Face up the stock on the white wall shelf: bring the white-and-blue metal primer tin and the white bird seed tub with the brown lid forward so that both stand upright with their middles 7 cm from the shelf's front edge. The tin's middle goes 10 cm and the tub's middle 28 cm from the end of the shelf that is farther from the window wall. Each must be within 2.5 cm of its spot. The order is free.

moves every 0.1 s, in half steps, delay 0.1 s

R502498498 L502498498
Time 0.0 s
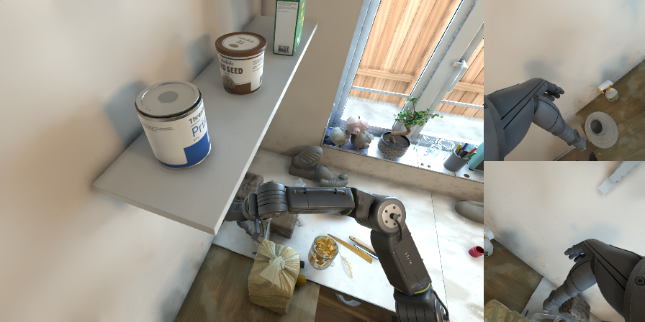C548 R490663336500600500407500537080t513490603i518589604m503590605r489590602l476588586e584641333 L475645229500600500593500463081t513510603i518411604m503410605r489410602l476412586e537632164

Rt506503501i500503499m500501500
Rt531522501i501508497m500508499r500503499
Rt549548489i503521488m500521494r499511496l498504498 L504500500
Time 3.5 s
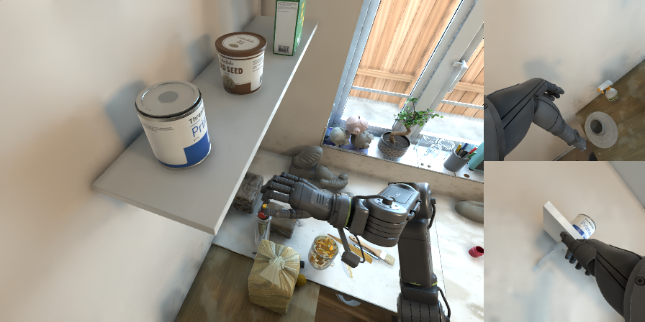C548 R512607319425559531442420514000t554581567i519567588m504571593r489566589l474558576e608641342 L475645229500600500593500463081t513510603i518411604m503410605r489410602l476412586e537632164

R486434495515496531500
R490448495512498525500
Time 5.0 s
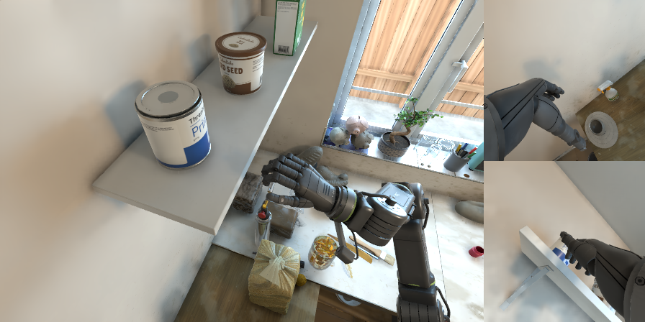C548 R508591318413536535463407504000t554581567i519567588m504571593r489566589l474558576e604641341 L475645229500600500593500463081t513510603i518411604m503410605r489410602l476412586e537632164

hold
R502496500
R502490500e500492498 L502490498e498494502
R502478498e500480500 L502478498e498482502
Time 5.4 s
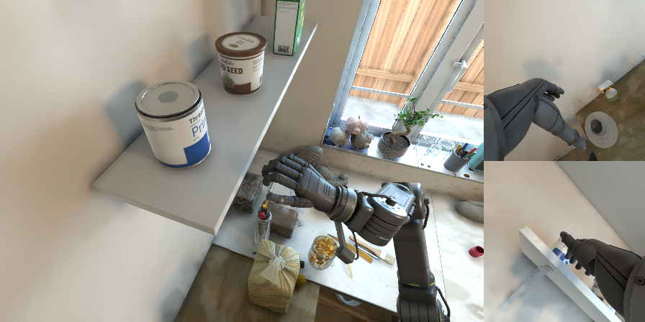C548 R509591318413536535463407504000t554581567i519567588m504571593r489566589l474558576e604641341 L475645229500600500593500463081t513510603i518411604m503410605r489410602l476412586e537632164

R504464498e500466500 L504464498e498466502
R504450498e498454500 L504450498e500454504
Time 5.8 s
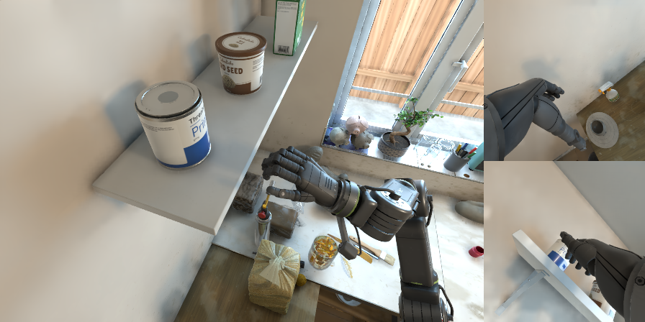C548 R508584318413536535463407504000t554581567i519567588m504571593r489566589l474558576e604633341 L475638229500600500593500463081t513510603i518411604m503410605r489410602l476412586e537625164

R502440498e498446498 L502440500e499446506
R502446498e498448500 L502446500e498448502
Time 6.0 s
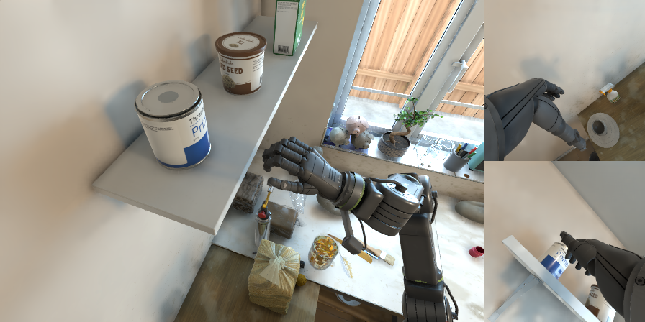C548 R509580318413536535463407503000t554581567i519567588m504571593r489566589l474558576e604631340 L475634229500600500593500463081t513510603i518411604m503410605r489410602l476412586e537623165

R502448498e498448500 L502448498e498448500
R502448498e498448502 L504448498e498448500
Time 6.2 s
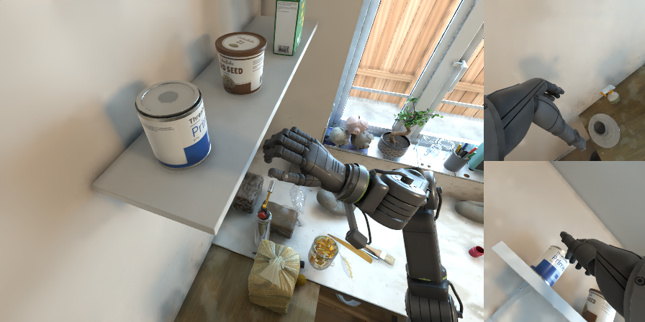C548 R509575318413536535463407504000t554581567i519567588m504571593r489566589l474558576e604626340 L475629229500600500593500463081t513510603i518411604m503410605r489410602l476412586e537618165

R502448498e500448502 L504446498e498448500
R504444498e498448500 L504444498e498446502
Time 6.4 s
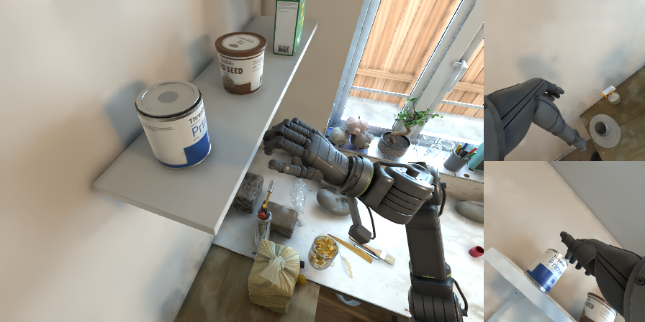C548 R508571318413536535463407504000t554581567i519567588m504571593r489566589l474558576e604621340 L475625229500600500593500463081t513510603i518411604m503410605r489410602l476412586e537613165

R504444498e498448500 L502444498e498446504
R504444498e498448500 L502446498e500448504
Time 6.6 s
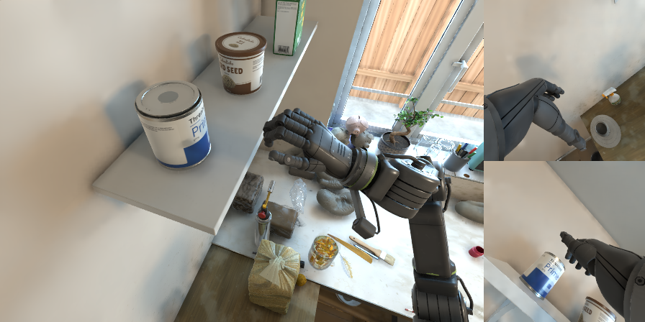C548 R508566318413536535463407503000t554581567i519567588m504571593r489566589l474558576e604617340 L475620229500600500593500463081t513510603i518411604m503410605r489410602l476412586e537609165

R502450498e500450502 L502450500e498450502
R502450498e500450502 L502450500e498450500
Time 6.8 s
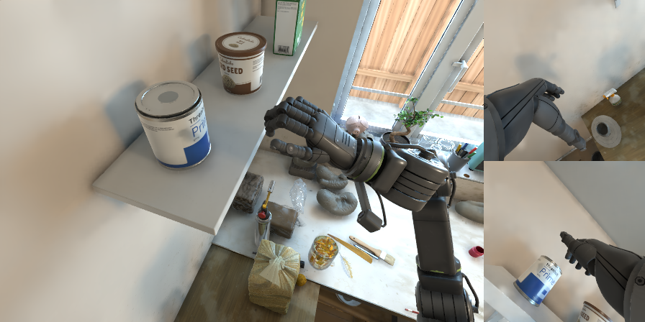C548 R509561318413536535463407504000t554581567i519567588m504571593r489566589l474558576e603612340 L475615229500600500593500463081t513510603i518411604m503410605r489410602l476412586e537604165

R502454498e502450504 L504454498e498450498
R504462500e501456506 L504462498e499454494
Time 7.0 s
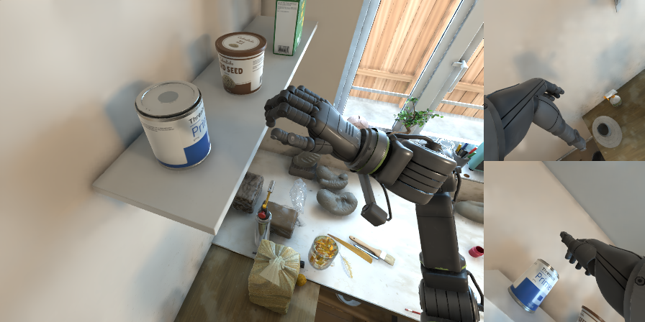C548 R508556318413536535463407503000t554581567i519567588m504571593r489566589l474558576e604605340 L475610229500600500593500463081t513510603i518411604m503410605r489410602l476412586e537598165

R504476498e501472506 L504476498e498470496
hold
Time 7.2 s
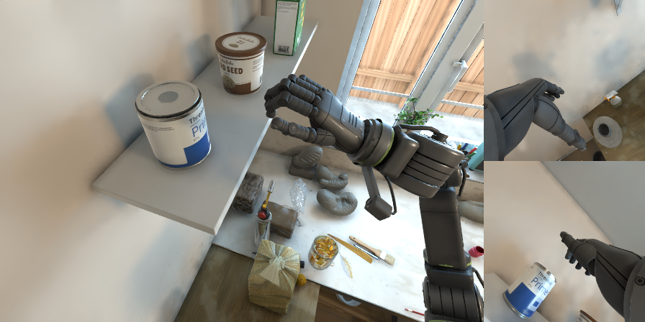C548 R508553318413536535463407503000t554581567i519567588m504571593r489566589l474558576e604603341 L475608229500600500593500463081t513510603i518411604m503410605r489410602l476412586e537595164

hold
hold
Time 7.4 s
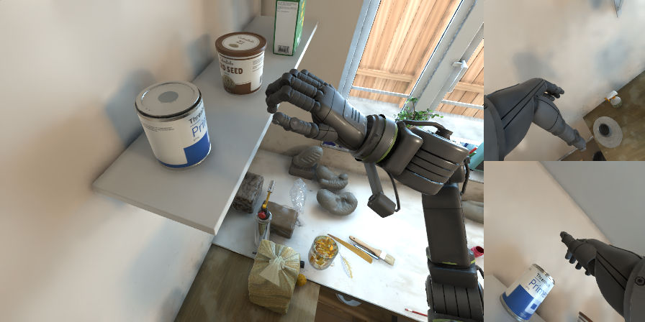C548 R509552318413536535463407503000t554581567i519567588m504571593r489566589l474558576e604602341 L475606229500600500593500463081t513510603i518411604m503410605r489410602l476412586e537594164

R494498503
R483498507498500498500
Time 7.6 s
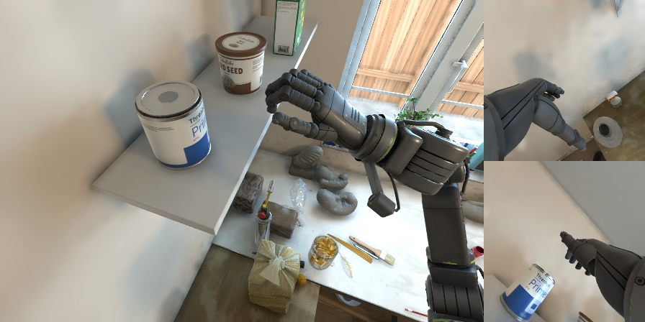C548 R508552318413536535463407504000t554581567i519567588m504571593r489566589l474558576e604602341 L475606229500600500593500463081t513510603i518411604m503410605r489410602l476412586e537594164

R463498513496500496500
R442498519495500493500
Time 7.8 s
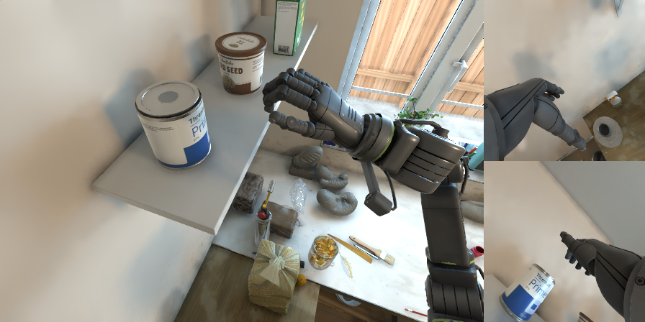C548 R507552319413536535463407504000t554581567i519567588m504571593r489566589l474558576e603602341 L475606229500600500593500463081t513510603i518411604m503410605r489410602l476412586e537594164

R419498527493500489500e444490471
R403500533493502487500e433488460
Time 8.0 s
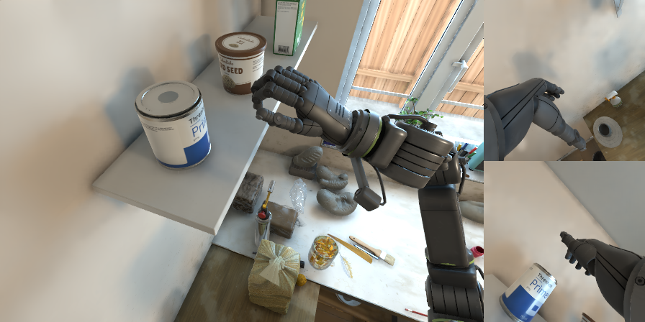C548 R503552320414538534461408505000t554581567i519567588m504571593r489566589l474558576e600601340 L475606229500600500593500463081t513510603i518411604m503410605r489410602l476412586e537594164

R398500537493502487500e426490453
R403500533493502489500e420494449
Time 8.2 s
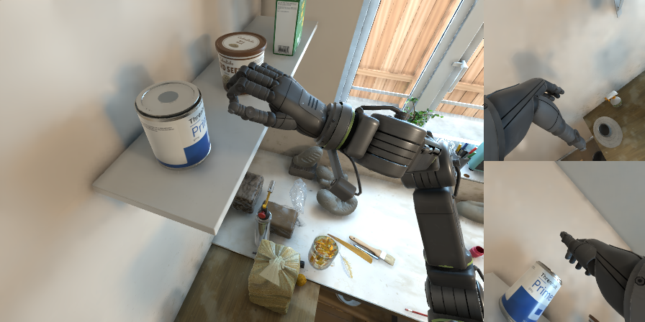C548 R495553324416543533457410508000t554581567i519567588m504571593r489566589l474558576e595600336 L475606229500600500593500463081t513510603i518411604m503410605r489410602l476412586e537594164

R415498528493500491500e424498449
R432498524495500493500 L504498498
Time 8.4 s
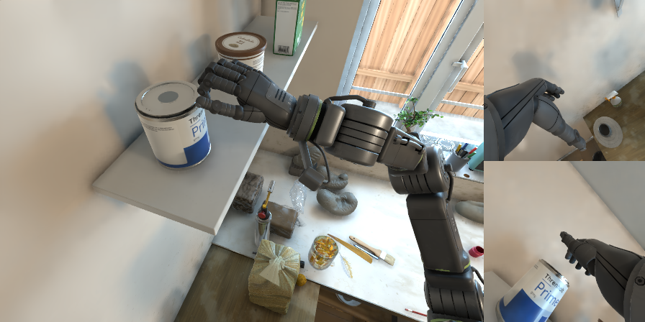C548 R485553327418547533453412510000t554581567i519567588m504571593r489566589l474558576e588599332 L475606229500600500593500463081t513510603i518411604m503410605r489410602l476412586e537594164

R452498518496500496500
R471498511498502498500
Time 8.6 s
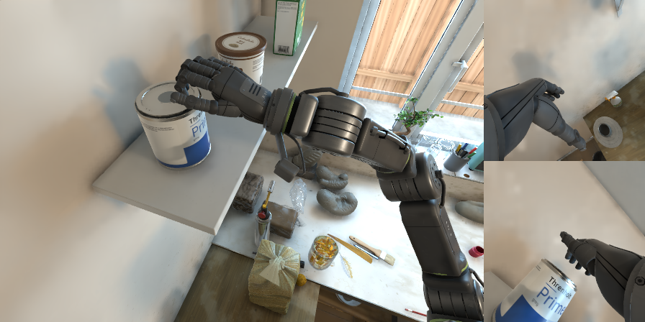C548 R478553329419550531451414512000t554581567i519567588m504571593r489566589l474558576e582599328 L475606229500600500593500463081t513510603i518411604m503410605r489410602l476412586e537594164

R487498507
hold
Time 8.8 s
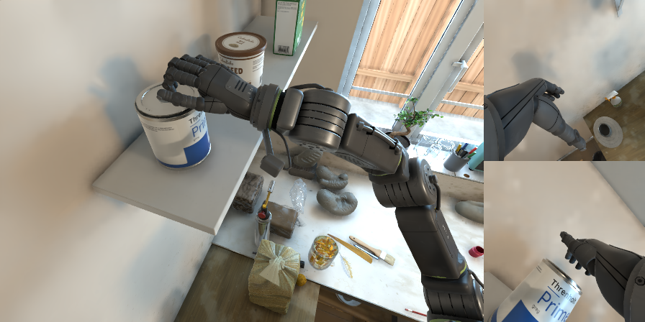C548 R474553330420551531450414512000t554581567i519567588m504571593r489566589l474558576e578600325 L475606229500600500593500463081t513510603i518411604m503410605r489410602l476412586e537594164

hold
hold
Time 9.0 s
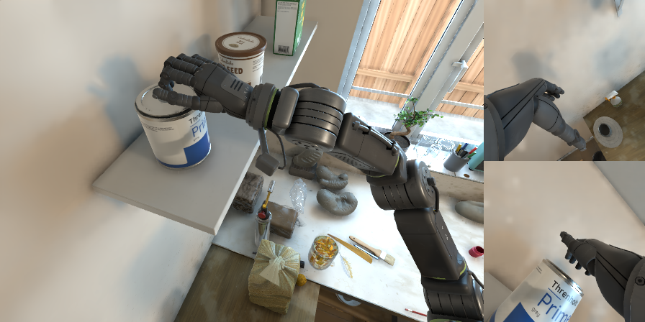C548 R474553331420551532450414513000t554581567i519567588m504571593r489566589l474558576e577600324 L475606229500600500593500463081t513510603i518411604m503410605r489410602l476412586e537594164

R498500502
R492502503
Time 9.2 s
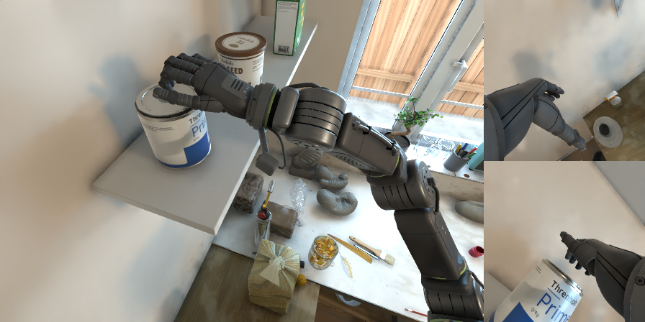C548 R474553331420551532450414513000t554581567i519567588m504571593r489566589l474558576e577600324 L475606229500600500593500463081t513510603i518411604m503410605r489410602l476412586e537594164

R479504508
R469506513500500502500
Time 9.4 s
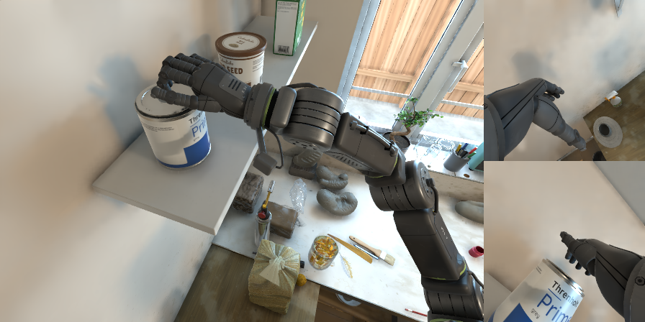C548 R473553331420551532450414513000t554581567i519567588m504571593r489566589l474558576e577600324 L475606229500600500593500463081t513510603i518411604m503410605r489410602l476412586e537594164

R465516515
R467524513502500502500
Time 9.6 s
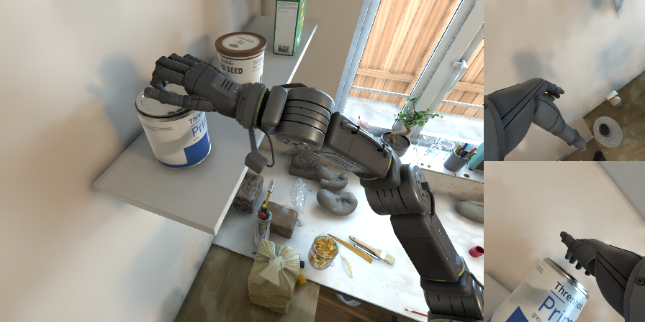C548 R470554333420551531450414513000t554581567i519567588m504571593r489566589l474558576e574600322 L475606229500600500593500463081t513510603i518411604m503410605r489410602l476412586e537594164

R477530510502500502500
R490530505
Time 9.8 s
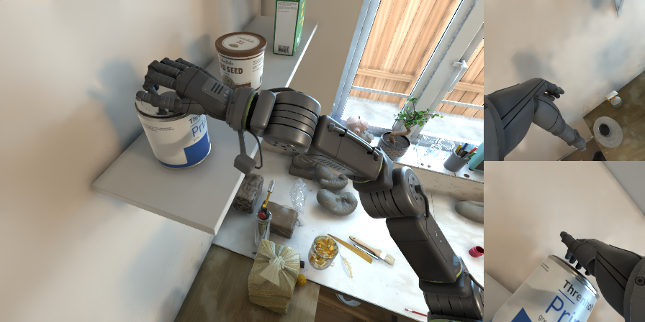C548 R466556334420550532451414512000t554581567i519567588m504571593r489566589l474558576e572602321 L475606229500600500593500463081t513510603i518411604m503410605r489410602l476412586e537594164

R500526502
R506518501
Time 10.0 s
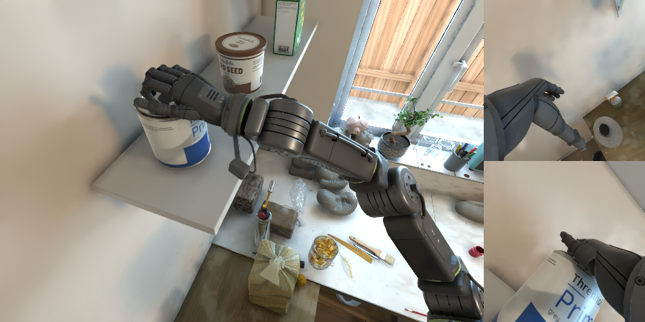C548 R465559334419550532451413512000t554581567i519568588m504571593r489566589l474558576e571603323 L475606229500600500593500463081t513510603i518411604m503410605r489410602l476412586e537594164

R504514502
Rt500499500l500498500
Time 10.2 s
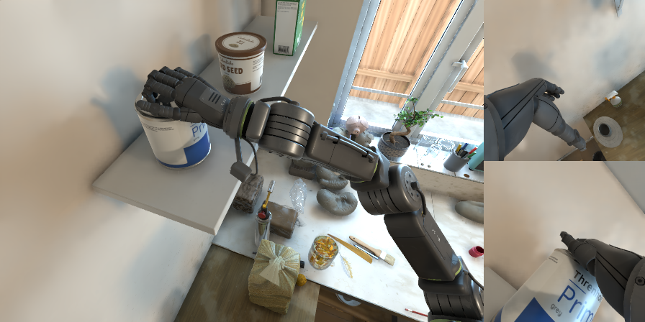C548 R466560334419550532451413512000t554581567i519571589m504573594r489569589l474560577e572604325 L475606228500600500593500463081t513510603i518411604m503410605r489410602l476412586e537594164

Ri500495499m500497500r500496499
Rr501495499l500496500
Ri500493499m500496499r501494499l500495500
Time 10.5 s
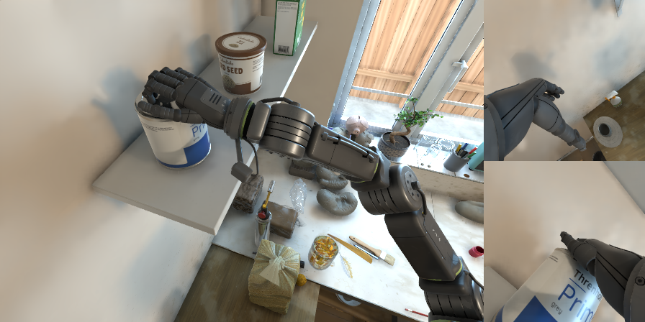C548 R466560334419550532451413511000t554580567i519571589m504573594r489569589l473560577e572604325 L475606228500600500593500463081t513510603i518411604m503410605r489410602l476412586e537594164

R500510504m500495499
R500512504t500500501i501492499r500493498l500494499
R500514502i501492498m500495499
R502514500i501491498m500494499r500492498l500494499
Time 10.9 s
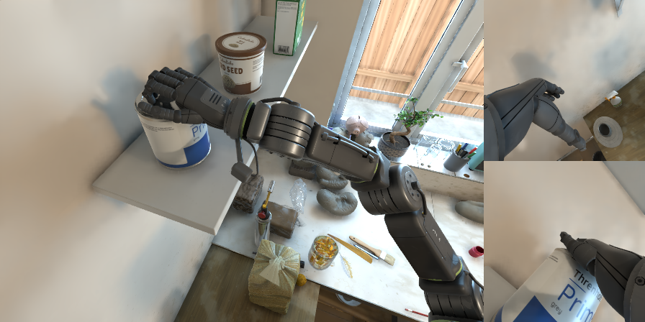C548 R466560334419549532451413511000t554580567i519571589m504573594r489569589l473560577e572604325 L475606228500600500593500463081t513510603i518411604m503410605r489410602l476412586e537594164

R507514495i500490498l500493499
R513514485m501493499r501491498l500493498e515496511
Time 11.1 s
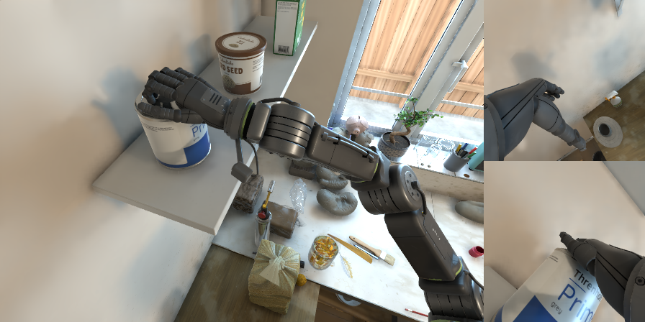C548 R466560334419549532451413511000t554580567i519571589m504573594r489569589l473560577e573604325 L475606229500600500593500463081t513510603i518411604m503410605r489410602l476412586e537594164

R520514474i500489497r501491497l500492498e521494514
R530514461i501488497m501492498r501490497e527492514
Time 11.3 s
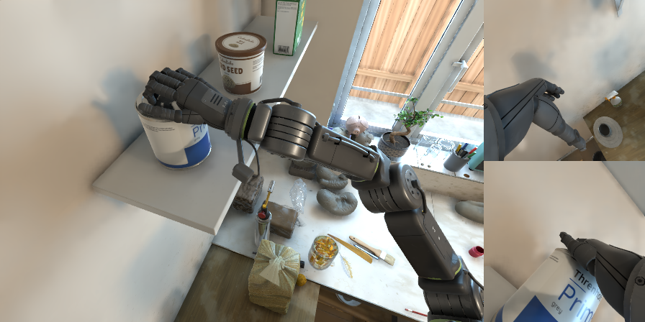C548 R467560333419549532451413511000t554580567i519571589m504573594r488569590l473560578e574603326 L475606229500600500593500463081t513510603i518411604m503410605r489410602l476412586e537594164

R535514449i501487497l501491497
R533514449i500487497m501492498r501490497
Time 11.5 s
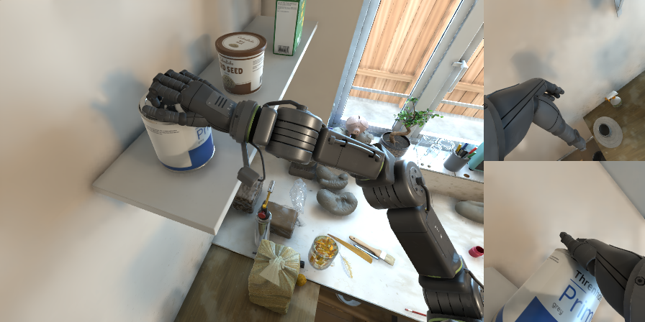C548 R469559331419549532452413511000t554580567i519571588m504573594r489568589l473560578e576602327 L475606229500600500593500463081t513510603i518411604m503410605r489410602l476412586e537594164

R524514452t500500499i500488497r501490497l501491497
R515516465m500493499l500492497
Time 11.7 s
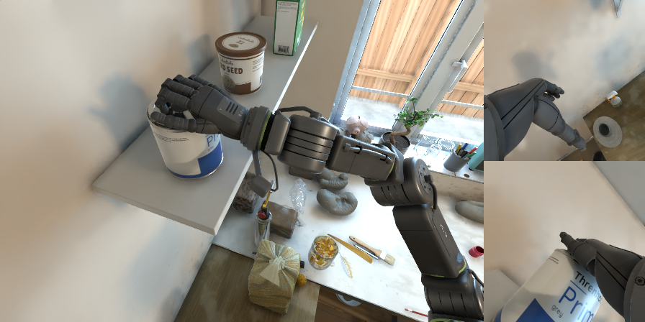C548 R474559325419549532452413511000t554580567i520569588m504570593r489566589l473558577e579601328 L476606229500600500593500463081t513510603i518411604m503410605r489410602l476412586e537594164

R506518474i500489497m500494499
R501518484t500501500m500495499
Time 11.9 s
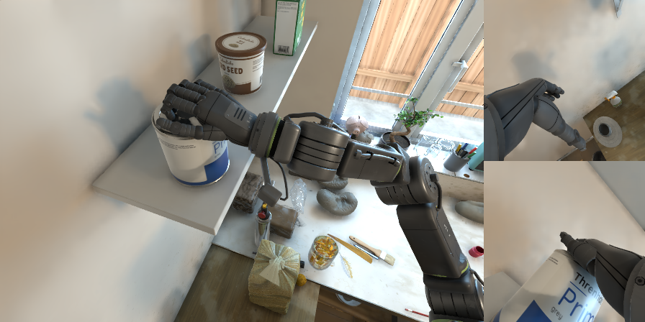C548 R475559323419549532452413511000t554580567i520568588m504570593r489565588l473557576e580600328 L476606229500600500593500463081t513510603i518411604m503410605r489410602l476412586e537594164

hold
hold
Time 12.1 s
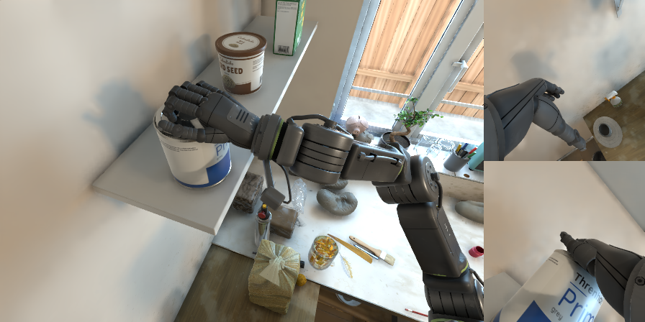C548 R476559322419549532452413511000t554580567i519568588m504570593r489565588l472557577e581600328 L475606229500600500593500463081t513510603i518411604m503410605r489410602l476412586e537594164

hold
R497506492t500499500m500496500
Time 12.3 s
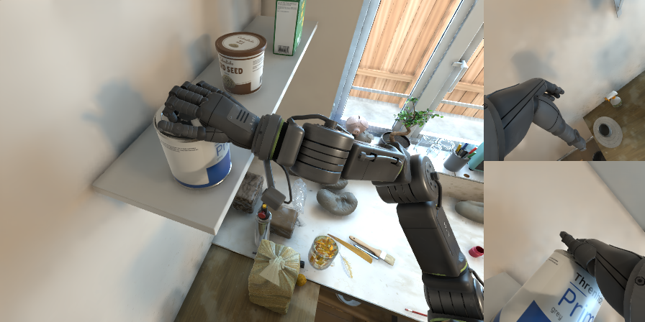C548 R476559322419549532452413511000t554581567i519568588m504570593r489565588l472557577e581600328 L475606229500600500593500463081t513510603i518411604m503410605r489410602l476412586e537594164

R497494494t500499500r501493498l501494497
R505474507498502500500
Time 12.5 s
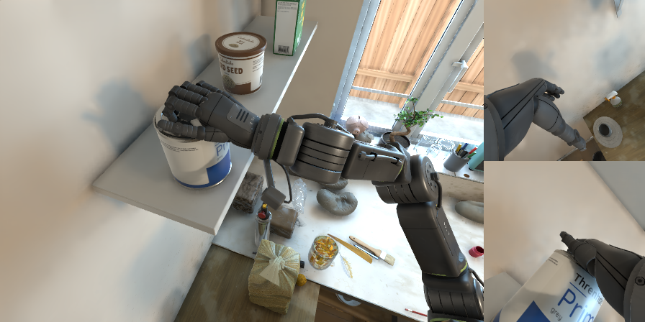C548 R476559322419550532451413511000t554581567i519567588m504569593r489564588l472556576e581600328 L475606229500600500593500463081t513510603i518411604m503410605r489410602l476412586e537594164

R520460524498506502500r500495499
R545464556500510502500i500495499m500503501r500500501l500502501
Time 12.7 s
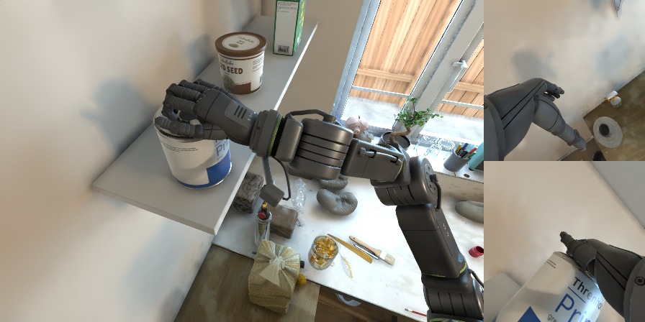C548 R475557323420550532451414512000t554580567i520560586m504566593r490559587l473552574e580600327 L475606229500600500593500463081t513510603i518411604m503410605r489410602l476412586e537594164

R565480586500514502500i500506502m500504501r499505502l500505502e541500536
R575496609500516500500i500509503m500504500r499507502l500506502e554508551 L508498503
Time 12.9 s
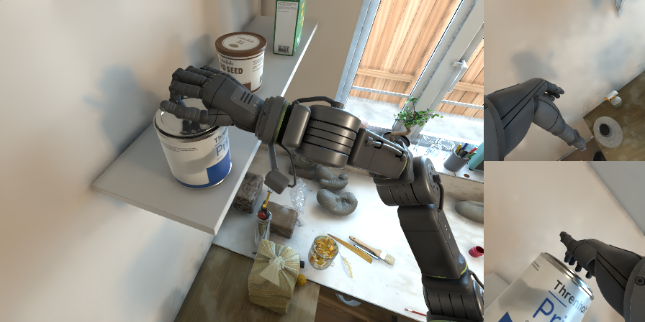C548 R480553329421550535452413514000t554580567i520559586m504568593r489560588l473554575e583599329 L475606228500600500593500463081t513510603i518411604m503410605r489410602l476412586e537594164

R574502619500518500500i500508502e554512551
R567506621500518500500l500502501e544518546
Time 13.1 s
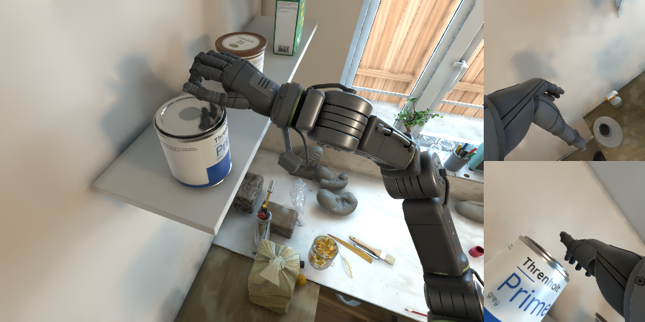C548 R485553337422550538453413516000t554580567i520565588m504570593r489564589l473557576e586600331 L475606228500600500593500463081t513510603i518411604m503410605r489410602l476412586e537594164

R557506620500520500500i500502500r500501500e537520539
R550506617500518500500e527520533
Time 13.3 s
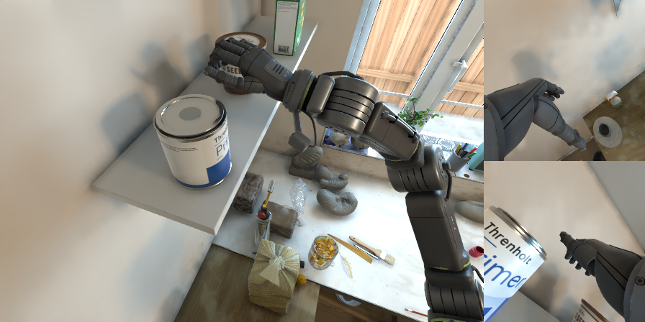C548 R491554348424550542454413518000t554580567i520567588m504570593r489566589l473558576e590601335 L475606229500600500593500463081t513510603i518411604m503410605r489410602l476412586e537594164

R544504618500518500500e520518528
R538504618500518500500e510516521
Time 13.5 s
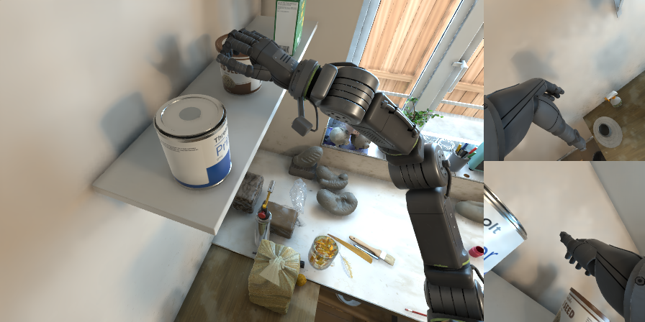C548 R495554359427550546455413521000t554580567i520567588m504570593r489566589l473558577e593603338 L475606229500600500593500463081t513510603i518411604m503410605r489410602l476412586e537594164

R534502615500518500500
R529504605500516500500
